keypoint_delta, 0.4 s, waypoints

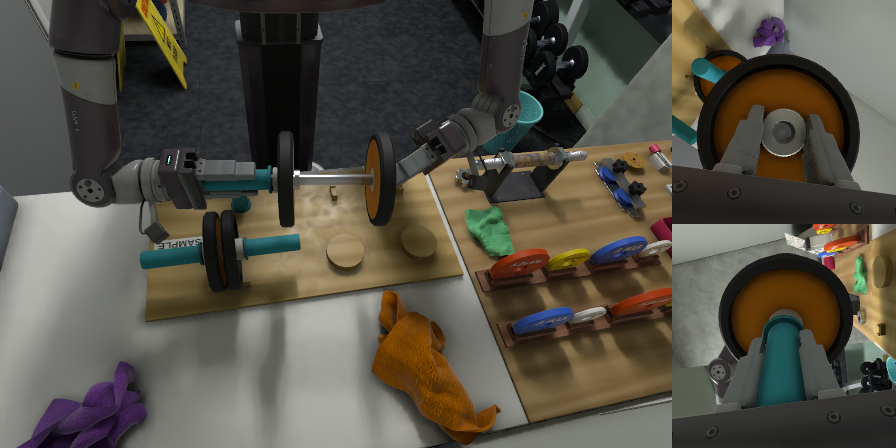R -87 494 391, 100 -5 6, 5 100 2, 31. L 137 489 401, -80 26 -54, 0 -90 -43, 38. Base. Camera 744, 8 84 54, 99 -10 0

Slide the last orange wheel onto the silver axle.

R499499500502530501499470500 L415501495500537517501467483 B500500500
